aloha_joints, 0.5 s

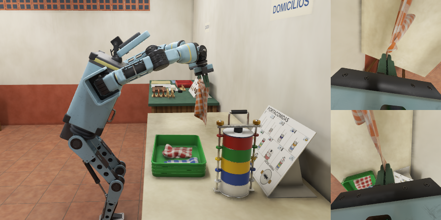R joints 143 15 -110 57 105 -87 -50, 667 -168 322, 25 -11 -96, 97 -2 25, 2. L joints 146 0 -123 42 121 -84 -56, 677 92 337, 26 9 -96, -96 3 -26, 2. Torso joints 413. Base. Camera 264 -1730 580, 9 96 -25, 100 -9 0
[2.552, 0.000, -2.150, 0.735, 2.105, -1.458, -0.984, 0.02, 2.497, 0.264, -1.928, 0.991, 1.826, -1.517, -0.873, 0.02, 0.413, 0.000, 0.000, 0.000]

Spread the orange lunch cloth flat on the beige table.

[2.552, 0.000, -2.151, 0.735, 2.105, -1.458, -0.982, 0.00, 2.497, 0.265, -1.927, 0.993, 1.825, -1.516, -0.872, 0.00, 0.413, 0.000, 0.000, 0.000]
